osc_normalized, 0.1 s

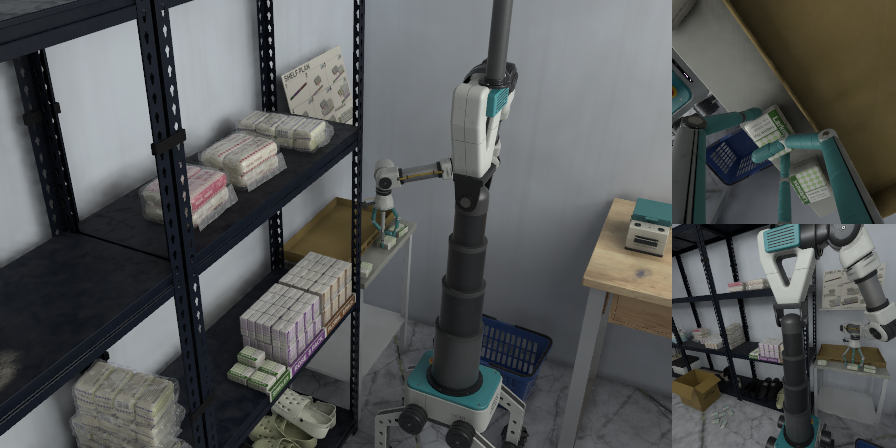R 425 -299 690, 0 0 -100, 43 -90 0, 68, tips 0 -42 199, -31 -18 157, -38 23 200. Base. Camera -547 1926 2117, 41 -77 -49, -89 -46 0

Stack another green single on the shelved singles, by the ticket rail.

[-0.003, -0.001, 0.084, 0.000, 0.000, 0.000, 0.39, 0.000, 0.000, 0.000, 0.000, 0.000, 0.000, 0.000, 0.000, 0.000, 0.000, 0.000, 0.000]
